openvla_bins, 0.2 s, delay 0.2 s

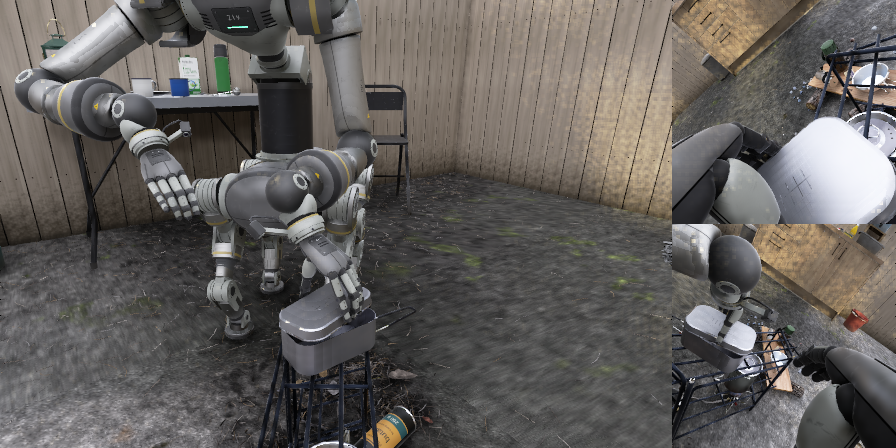R -270 -26 711, 20 92 34, 54 19 -82, 81, tips 13 -25 94, 18 104 95, 3 104 96, -10 104 93, -24 100 76. L -17 135 659, 2 95 32, -75 -20 63, 81, tips 14 14 102, 17 -90 104, 3 -89 106, -10 -89 102, -24 -84 88. Camera 790, 0 -94 -33

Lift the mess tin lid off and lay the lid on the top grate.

128 128 128 128 128 128 255 128 128 128 128 128 128 128 128 128 128 128 128 128 128 128 128 132 110 129 135 135 239 127 128 128 128 128 128 127 129 127 128 128 128 128 128 128
